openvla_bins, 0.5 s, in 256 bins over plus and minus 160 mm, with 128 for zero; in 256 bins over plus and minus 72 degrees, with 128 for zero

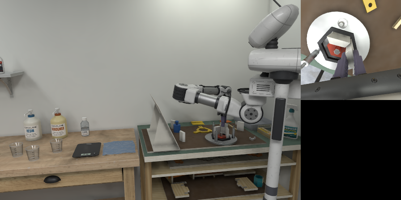R 480 161 1542, 3 98 21, 62 -18 76, 14. Base. Camera 1416, -3 -98 -21

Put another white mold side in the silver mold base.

127 137 130 128 128 128 25 128 128 128
